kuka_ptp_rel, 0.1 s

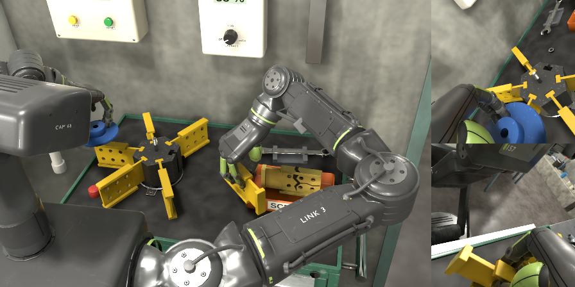R joints 105 59 -96 98 135 -92 -83, 385 -236 1100, 1 -1 -100, -58 81 -1, 0, tips 14 37 124, 23 51 126, 5 53 125, -11 43 55, -22 42 51. L joints 105 50 -87 110 86 -67 30, 487 132 1137, 0 0 -100, -83 56 0, 39, tips 15 -20 124, 24 -74 125, 6 -74 125, -10 -43 56, -22 -42 51. Torso joints 460. Base. Camera -324 -349 1762, 77 18 -62, 18 -98 -6

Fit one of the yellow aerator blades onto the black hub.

R: PTP_REL {A1 0.10, A2 0.25, A3 0.15, A4 0.20, A5 -0.18, A6 2.02, A7 3.36}
R: GRIP(0.0)
L: PTP_REL {A1 -0.07, A2 0.00, A3 -0.03, A4 0.00, A5 -0.06, A6 0.06, A7 0.00}
L: GRIP(24.0)
